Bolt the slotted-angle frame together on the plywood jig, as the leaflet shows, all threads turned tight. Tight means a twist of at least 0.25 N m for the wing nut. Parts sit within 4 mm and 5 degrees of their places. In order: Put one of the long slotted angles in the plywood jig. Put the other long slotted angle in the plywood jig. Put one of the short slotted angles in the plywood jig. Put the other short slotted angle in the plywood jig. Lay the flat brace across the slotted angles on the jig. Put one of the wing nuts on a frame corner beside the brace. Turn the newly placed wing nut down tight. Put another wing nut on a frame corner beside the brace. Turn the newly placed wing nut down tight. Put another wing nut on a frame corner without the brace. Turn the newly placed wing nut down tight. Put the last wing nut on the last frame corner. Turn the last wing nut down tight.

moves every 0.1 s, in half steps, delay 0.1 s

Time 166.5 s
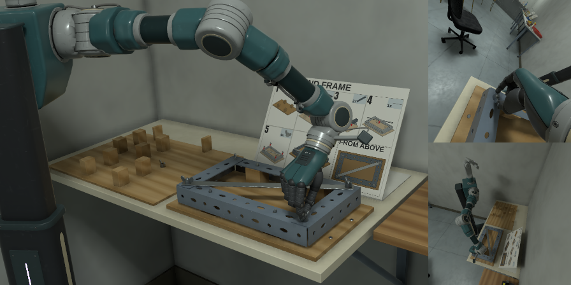C520 R540642511497600496431495428005t506532624i518560625m506544569r490541561l478540556e501539517

R494496506500414502500t507497500i499505500r500499503l500500502
R496474504502444500500t503494500i498506500m500500502r500499504l501499503
R496448504t501495500i498505500m500500502
R494426506500494500500i498504500m500500502r500500502l500500502e474466473
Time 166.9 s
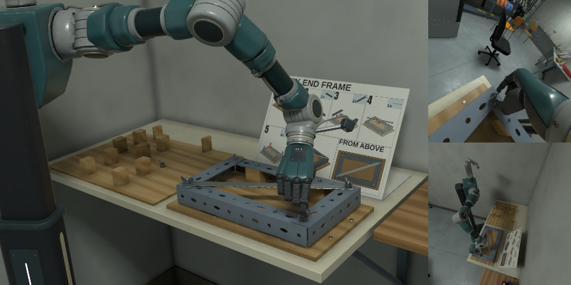C520 R540639512499600496473495404011t515528624i516565625m506544572r490540565l479539558e497532514

R489420519500494500500i500501500m500500502e475464477
R471442556500486500500e485472491
R451474595500478500500e500490504
R440494618500472500500e517504521
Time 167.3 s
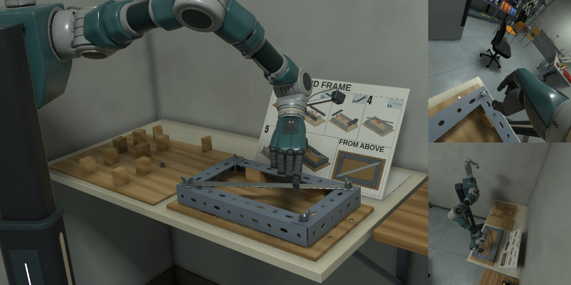C520 R535625519499600496479496402014t515527624i515567625m507544574r490540566l478539560e492524508

R439502622500470500500e526512529
R438504618502470500500e530516536
R436504618502472500500e534524540
R434502616502470500500
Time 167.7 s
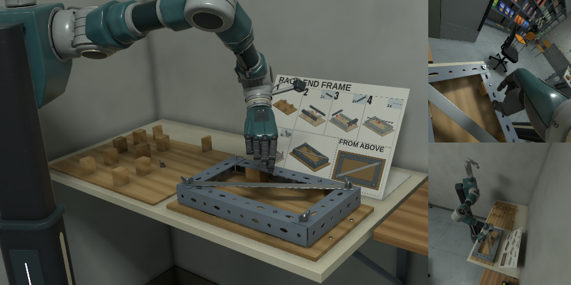C520 R523625544500600496501496400014t515527624i515567625m507544574r490540566l478539560e496525513

R434502616502468502500
R432502614502464502500
R430502612502460502500
R428504610502458500500
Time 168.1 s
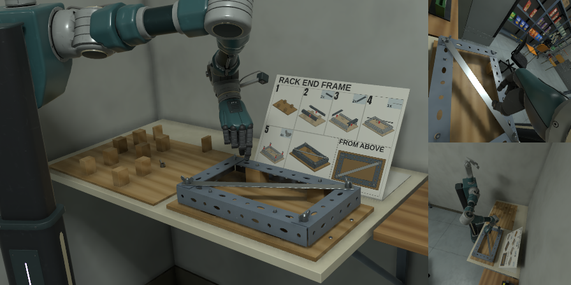C520 R509626568501600497525497403014t515527624i515567625m507544574r490540566l478539560e504532526

R426504608500456500500
R424502606500450500500
R420502605502446502500
R418502603502444502500
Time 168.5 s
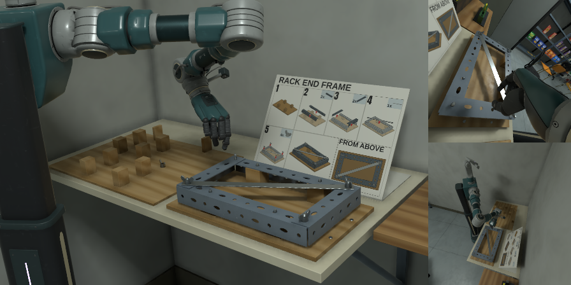C520 R493626591502600498557497418014t515527624i515567625m507544574r490540566l478539560e511543547

R415504599502442502500e497552618
R415502597502440502500
R415502593502438502500
R413502591500438502500e470528614
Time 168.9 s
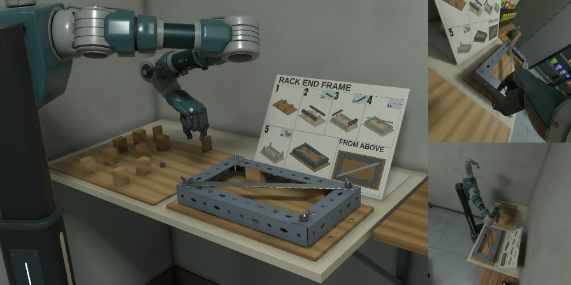C520 R476627612501600499586499449014t515527624i515567625m507544574r490540566l478539560e511555572

R415502589502436502500e463498618
R415502591502436502500e459468621
R419508587502438502500e447450619
R430536574500448500500e446466601
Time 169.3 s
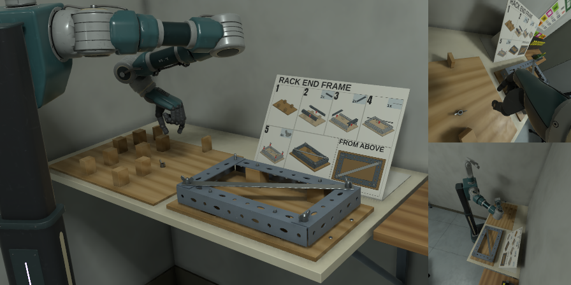C520 R458628632500600500600500493014t515527624i515567625m507544574r490540566l478539560e503556598

R447566557500460500500
R470584530500478502500
R488584507
R500566496
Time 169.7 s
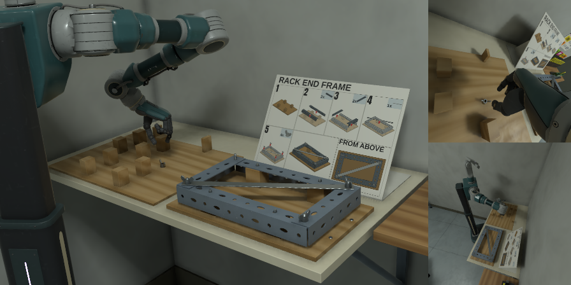C520 R448641642500600499598500518014t515527624i515567625m507544574r490540566l478539560e492555615

R500542496
R498520498502500500500
hold
hold
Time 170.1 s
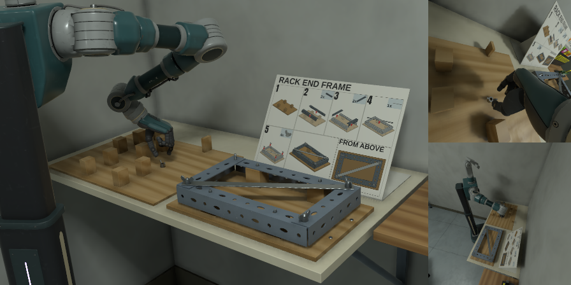C520 R448650642500600500598500518014t515527624i515567625m507544574r490540566l478539560e490561615

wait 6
R500500494
hold
hold
hold
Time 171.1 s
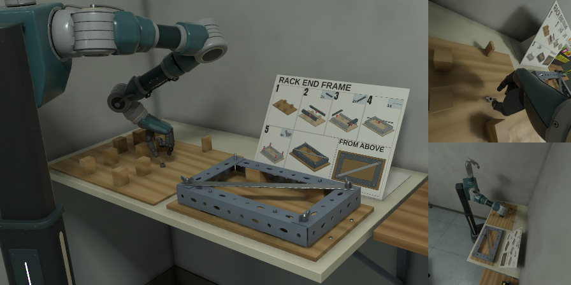C520 R449650642500600500598500518014t515527624i515567625m507544574r490540566l478539560e490561615

R496512496
R494524494
R496528496
R498526498
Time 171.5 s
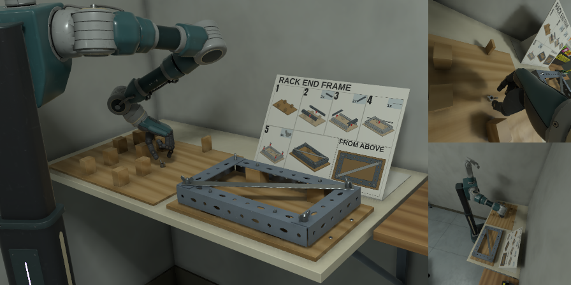C520 R448652641500600500598500518014t515527624i515567625m507544574r490540566l478539560e489563615

R498522498
R498520498
hold
hold
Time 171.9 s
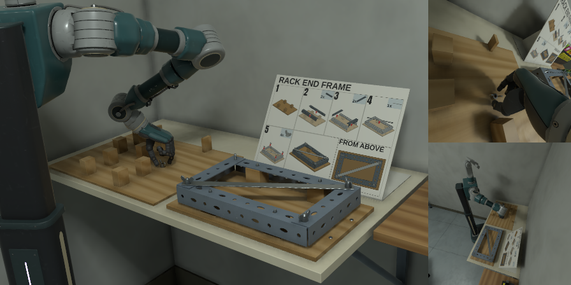C520 R448657641500600500598500518014t515527624i515567625m507544574r490540566l478539560e488566616

hold
Rt500505500i500495500
R498500498
Rt500505500i500495500
Rt500504500i500494500
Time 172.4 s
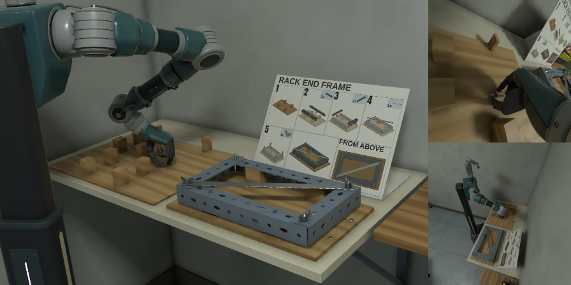C520 R448658641500600500598500518009t515530624i515564626m507544574r490540566l478539560e488566616

Rt500504500i500495500
Rt500501500i500498500
Rt501505498i501495498m500500499r500500499l501500499
Rt501507498i501492497m500500497r500500497l501500497
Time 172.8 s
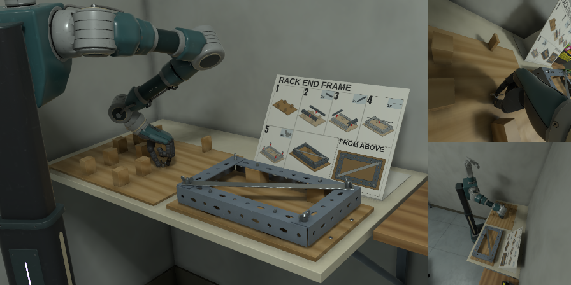C520 R448658641500600500598500518005t515532625i515561626m507544574r490540566l478539560e488566616

Rt501507498
Rt500508498i501492498m500500497r500500497
Rm500500497r500500497l500500498
Rm500500497l501500498
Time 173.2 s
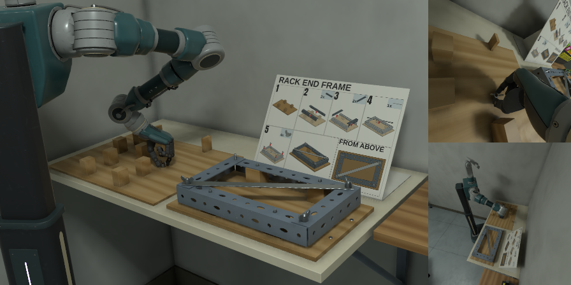C520 R448658641500600500598500518004t515532624i516560626m507544571r490540563l479539557e488566616

Rt501508498m500500497r500500497l501501498
Rm500500497r500501497l500501498
hold
R498490498m500500497l500501498
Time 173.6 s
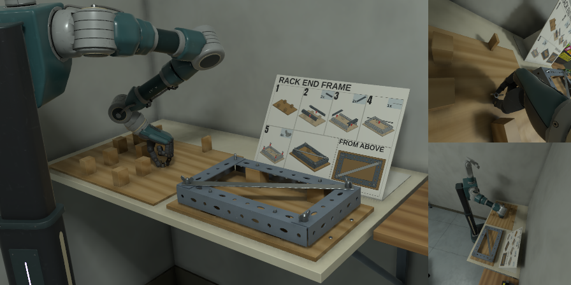C520 R448658641500600500598500518004t515533624i516560626m507544567r490540559l479540554e488566616

R498476498
R498456500r500501499
R498438500
R500416498
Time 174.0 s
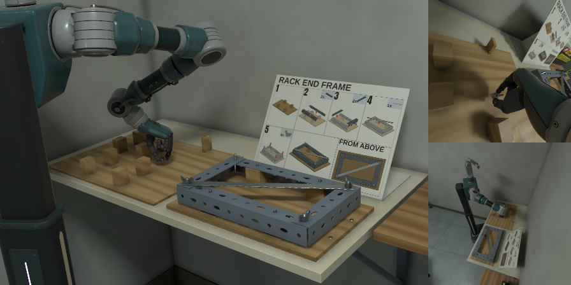C520 R448651641500600500598500518004t515533624i516560626m507544565r490541558l479541553e489563615

R506398494500502500500
R527400482500508500500e540440462
R560420463498516498500e552448433
R587448447498524498500e561462404
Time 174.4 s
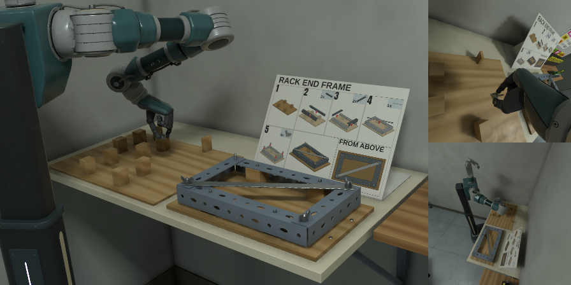C520 R452632639500600501599500514004t515533624i516560626m507544565r490542558l479541553e495553611

R601476438500528500500e562474382
R606492434500526500500
R606496434500524500500
R605498436500520498500
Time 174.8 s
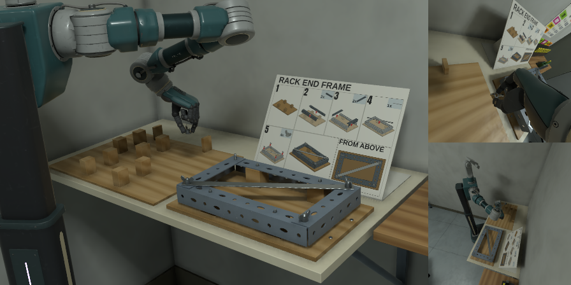C520 R475627626500600500600500495004t515533624i516560626m507544565r490542558l479541553e508546587

R605496436500516498500
R601496438500514498500
R591500443500512500500
R572514456500508500500
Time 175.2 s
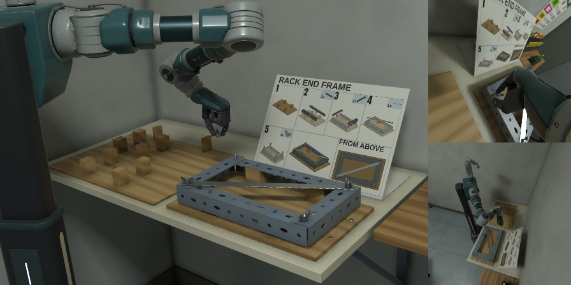C520 R497627613500600500599500483004t515533624i516560626m507544565r490542558l479541553e512545557

R546534471500506498500
R523544487
R508540496
R500526498
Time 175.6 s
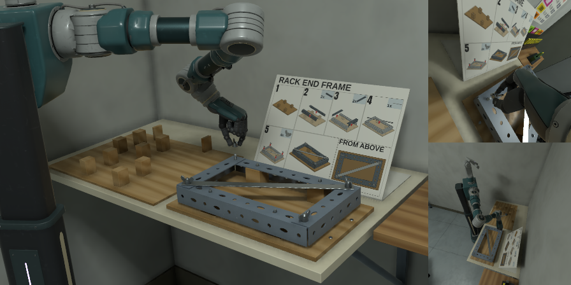C520 R506634608500600500598500480004t515533624i516560626m507544565r490542558l479541553e511546547

hold
R496500500
hold
hold
hold
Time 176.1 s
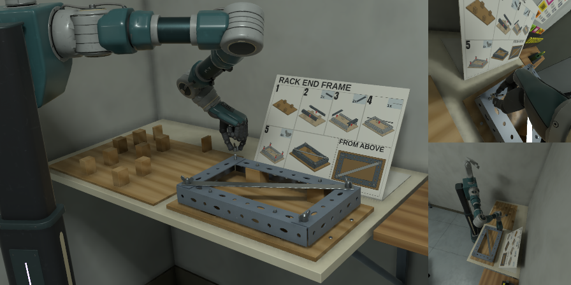C520 R506636608500600500598500480004t515533624i516560626m507544565r490542558l479541553e512546549

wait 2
R494502498
R490506499
R490508499
R494508498
R496506500
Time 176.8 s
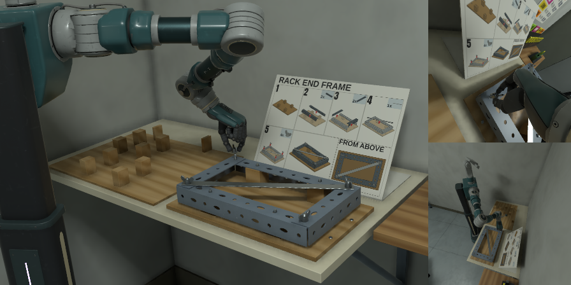C520 R505637608500600500598500480004t515533624i516560626m507544565r490542558l479541553e512546551

hold
R500502500
R502502498
R500500496
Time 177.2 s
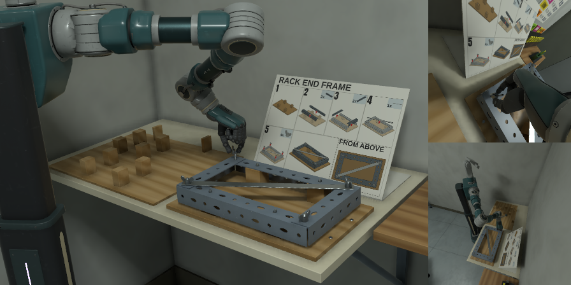C520 R505638609500600500598500480004t515533624i516560626m507544565r490542558l479541553e512546552

R500500492
R496502494
R494502498
R494502502
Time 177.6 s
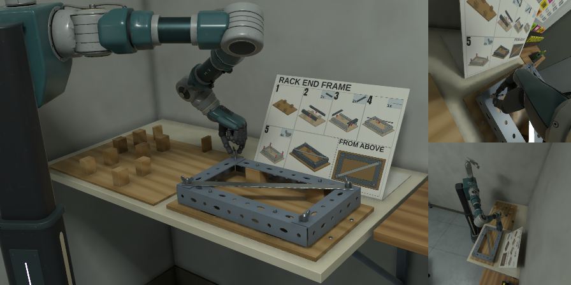C520 R505639608500600500598500480004t515533624i516560626m507544565r490542558l479541553e512546551

R498502502
R498504500
hold
hold
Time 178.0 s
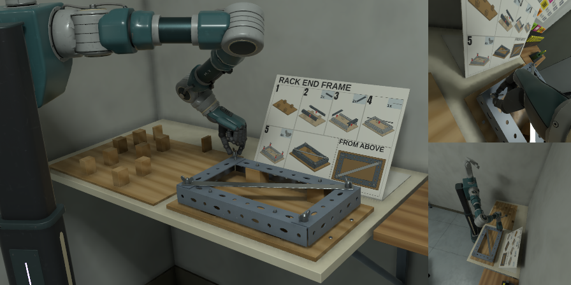C520 R505639608500600500598500480004t515533624i515560626m507544565r490542558l479541553e512546552

hold
R498506500
R498510498500504500500
R498510498500524500500
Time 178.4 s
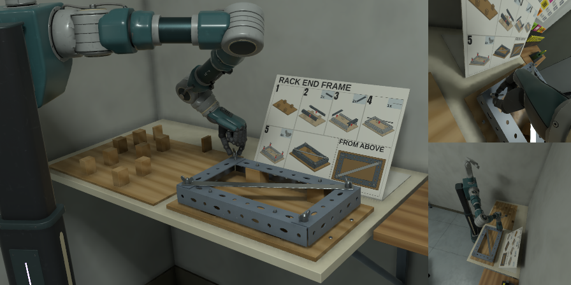C520 R505640608500600500598500480004t515533624i515560626m507544565r490542558l479541553e512546553

R496504500500548500500
R496502502500576500500
R494500502500590498500t502505499i501494498
R494498502500564498500t502501500i500498500
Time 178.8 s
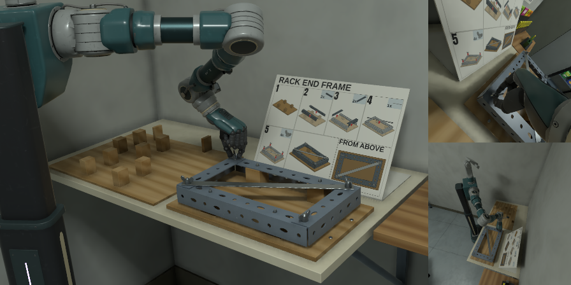C520 R505642608500600500586500450004t513533624i515560626m507544565r490542558l479541553e512547560

R496498502500526500500t502499500i500501500
R496496502t502497500i500501500
R496496502t501497500i500501499
R496494504t501497500i500501499
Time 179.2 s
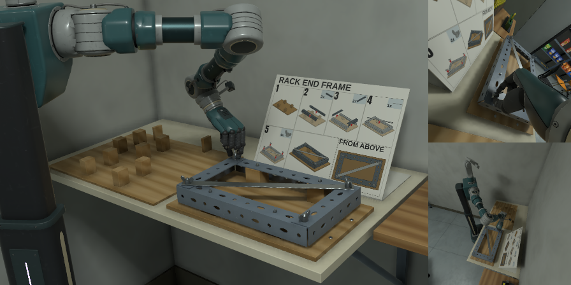C520 R505641609500600500569500427006t514533624i515563626m507544564r490542558l479541553e512548565

R496494504t500494500i499505499m500500502r500500501l500500501
R496494504t501491500i500509499r500500503l500500503
R496496504i500508499m500499507r500500504
Ri500504500r500499503l500500503
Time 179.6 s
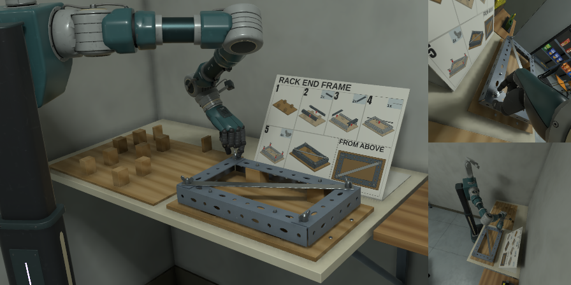C520 R504641610500600500569500427015t514526624i515569625m507544566r490541559l479541554e512548566

Rt500499500i500499500m499500506r500500502l501498503
R498498498r500500502l501498503
Rm500500502r500500502l500499503
hold
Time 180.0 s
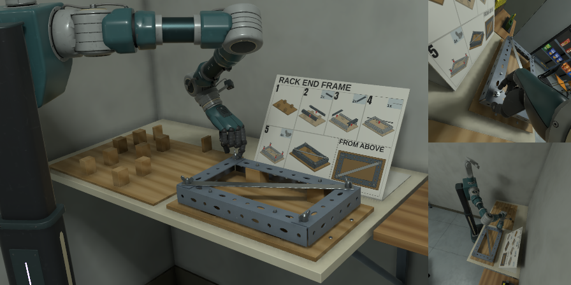C520 R504640610500600500569500427020t515522624i515572625m506543573r490541563l479539558e512548566

Rm500500501r500500502l500500501
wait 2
R476498493r500499501
R454498493
R450500509
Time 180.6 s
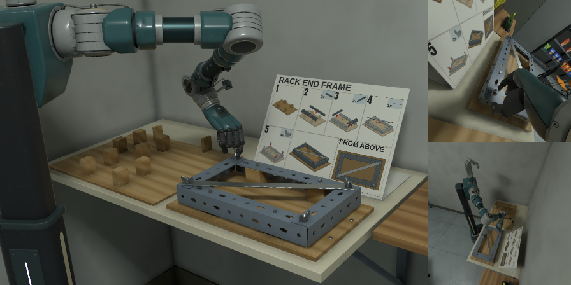C520 R502640610500600500569500427021t515522624i515573625m506543574r491540566l479539559e512548566

R460500528
R488500539i500496500
R518500539i500494500
R543500522i501493500
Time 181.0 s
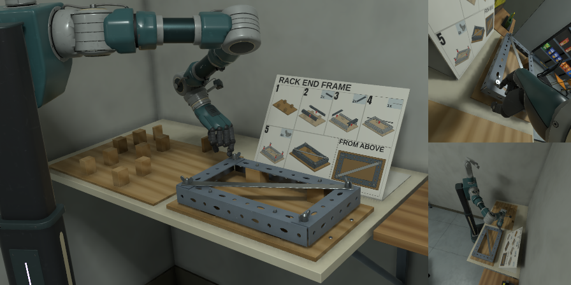C520 R497641615500600500569500427022t515522624i514575625m506543574r491540566l479539559e511549573

R556500501
R549500479i501496500
R530502460i500502500
R495500454i500504500
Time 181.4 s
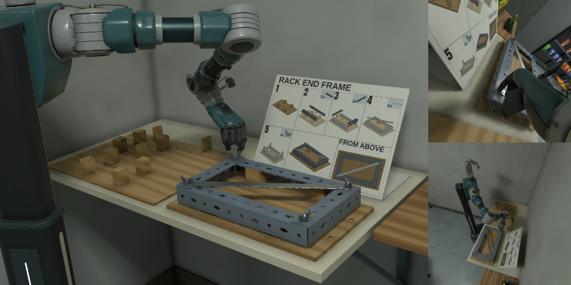C520 R506641615500600500569500427017t515522624i516565625m506543574r491540566l479539559e512549570

R466498462i500506500
R447498483i499506501
R442500505i499505501
R455500527i498502500
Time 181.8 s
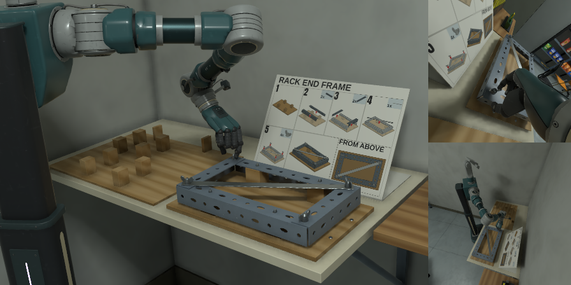C520 R500641609500600500569500427021t515523624i516573626m506543574r491540566l479539559e512549566

R476500539
R510500539i499495499
R536500528i501492499
R555500509i502492500
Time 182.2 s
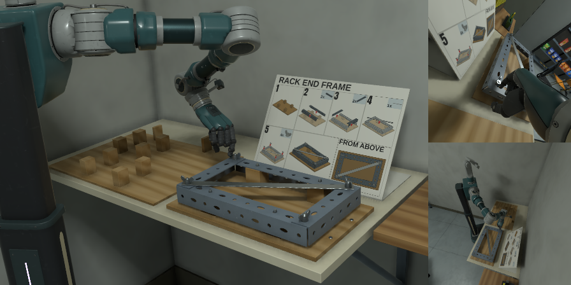C520 R497641615500600499568500427021t515522624i514575625m506543574r491540566l479539559e511550573

R557502487
R538502470
R510500455i500504501
R474498459i499505501
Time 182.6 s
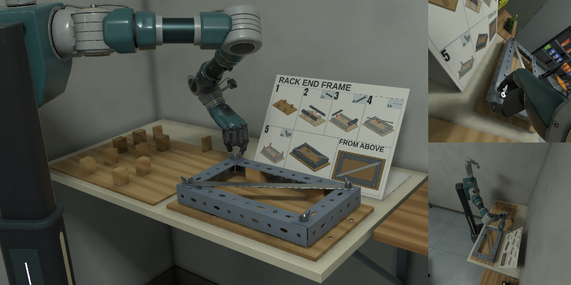C520 R507641613500600500569500427017t515522624i516567625m506543574r491540566l479539559e512549568

R451498475
R442498499i499504500
R449500521
R472500538
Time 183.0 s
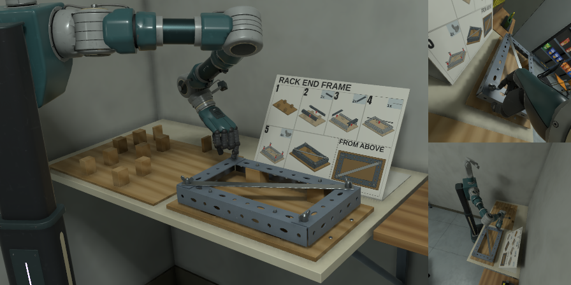C520 R498641610500600500569500427022t515523624i515575626m506543574r491540566l479539559e512549567

R500500542i500495499
R530500530i500493499
R551500513i501493499
R556498491i501494499
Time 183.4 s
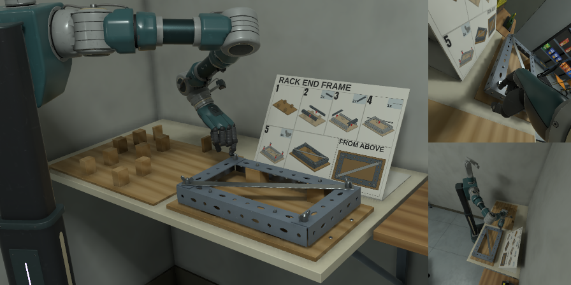C520 R499641616500600500569500427020t515522624i514572625m506543574r491540566l479539559e511551573

R546500471i501498500
R518502457i500503501
R487500455
R460498470i499506501
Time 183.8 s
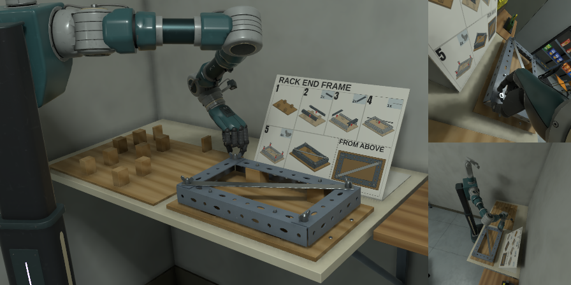C520 R506641612500600500569500427017t515522624i516566624m506543574r491540566l479539559e512549567

R443498489
R445500513i499505501e498502538
R462500532
R494498542i499497500
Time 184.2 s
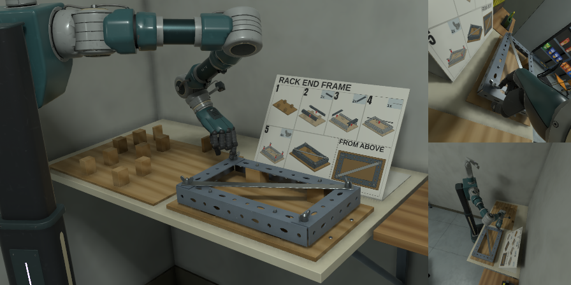C520 R497641611500600500569500427022t515523624i515577626m506543574r491540566l479539559e512550569

R522500537i500494499
R545500520i501492499
R560500505i501494499
R551500479i501497500
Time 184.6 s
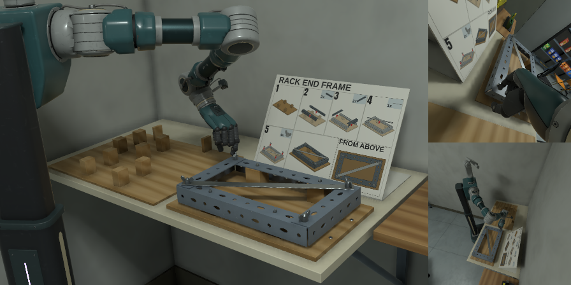C520 R501641616500600500568500427019t515522624i514569625m506543574r491540566l479539559e511550573

R530502458i500502501
R493500454i500504501
R464498462i500505501
R453498487i499505500
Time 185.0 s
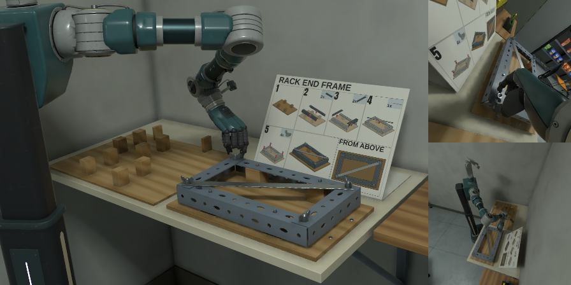C520 R505642610500600500569500427018t515522624i516569625m506543574r491540566l479539559e512549566

R456500504i499503500
R470500510i499501500
Ri499496500
Ri499492499
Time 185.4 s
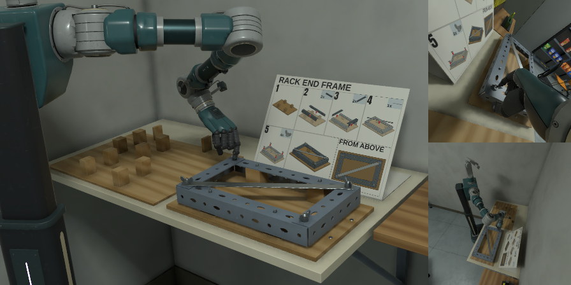C520 R499642611501600500569500427024t515523624i516580626m506543574r491540566l479539559e512550568

Ri499489499
Ri499488499
R498500498500508500500t500504500i499499499
R506500496498520500500t500509500
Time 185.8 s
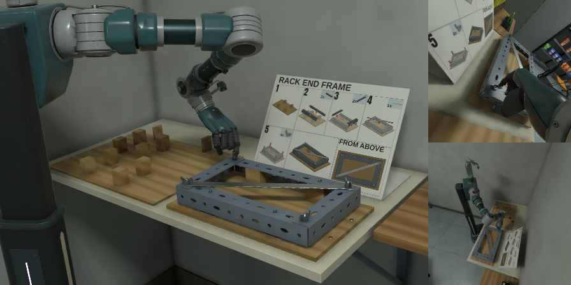C520 R499642610501600500569500427024t515522624i515579626m506543574r491540566l479539559e512550569

R514500493496534498500t500503500i500494499
R520498493496546496500t501506498i501487498m500500497r500500498l500500498
R522500493496550498500t501513496i502480497r500500497
R518500495498546498500t502515495i502482496m500500497l501500497
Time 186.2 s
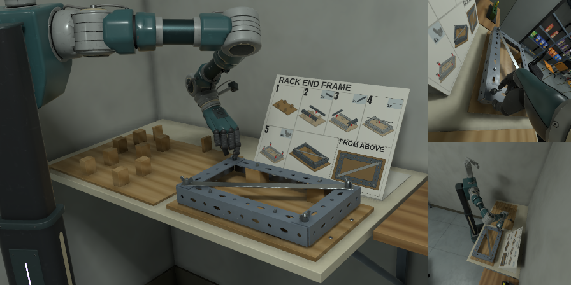C520 R502642609502600497547497412012t515530623i516570624m506543572r491540565l479539558e512550570

R512498495498540498500t501512497i501487497m500500497r500500497e500496504
R508498498498532498500m500500497r500500497l501501498e500494504
R506500498498530500500t501506499i501494499m500500497l500500498e500498502
R504500496500534500500t503508498i501493498m500500497r499500497l500500498
